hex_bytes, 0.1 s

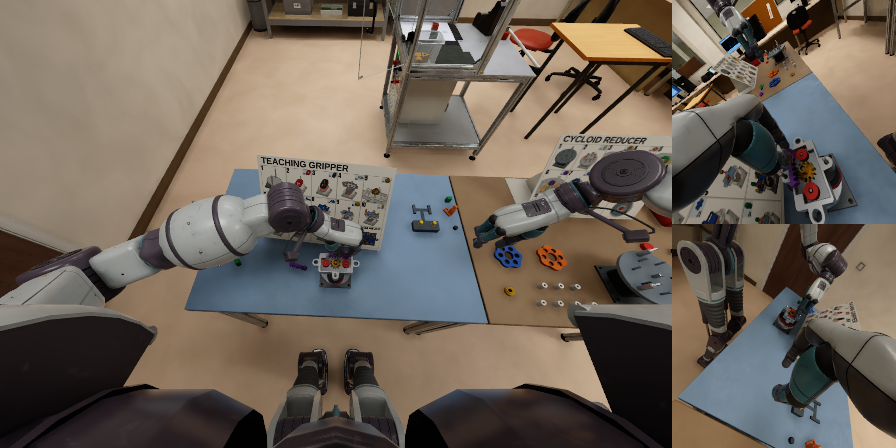R 399 528 245, 0 100 -1, -100 0 0, 21, tips 22 29 154, 22 86 155, 9 54 93. L 29 611 255, 8 100 -1, -99 8 -8, 0, tips 22 -45 153, 25 -71 155, 9 -56 79. Base. Head 0 60. Camera 748, 0 87 50, 100 0 0

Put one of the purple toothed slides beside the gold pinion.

800800800800800800D2A800800800800800800800800800800802811800800800FFF800800800800800800800800800800800800800800
